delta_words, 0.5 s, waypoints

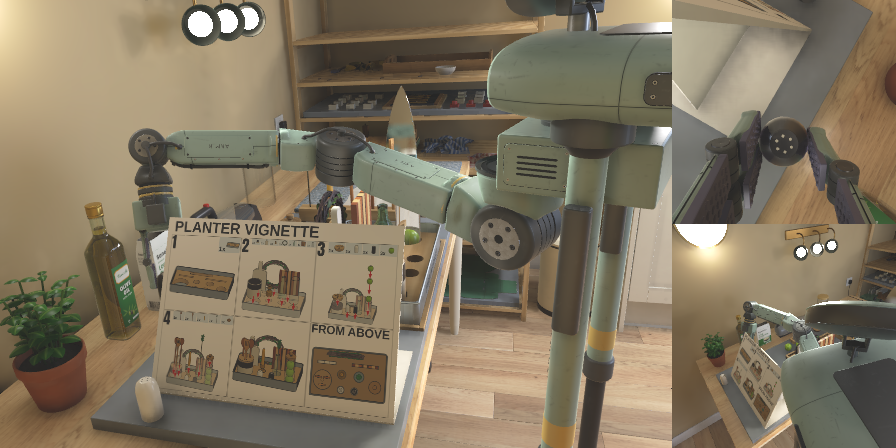R -354 462 954, 7 92 -39, -97 -3 -24, 34. Base. Camera 625, -3 37 93, 100 7 0

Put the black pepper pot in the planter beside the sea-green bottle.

R right 38 up 52 away 84 tipnear 2 ccw 20 tipleft 6 close 13 B500500500
